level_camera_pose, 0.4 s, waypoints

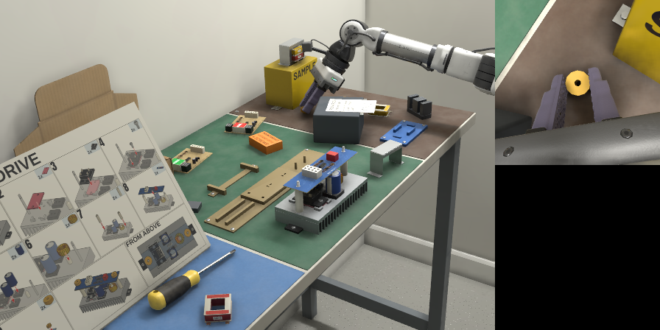R 107 671 1614, -58 81 -7, -13 -1 99, 25. Base. Camera 697, -3 46 89, 100 7 0
R527668653442581493487499599025 B500500500

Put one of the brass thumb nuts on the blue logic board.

R527642652442581493487499599020
